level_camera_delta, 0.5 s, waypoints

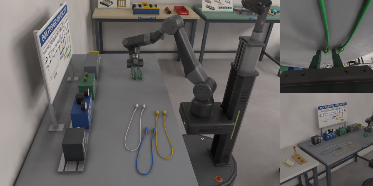R -5 774 1444, 10 71 -70, 99 0 14, 29. Base. Camera 791, 1 53 85, 100 -3 0

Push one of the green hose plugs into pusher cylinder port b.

R500500500500500500471 B500500500
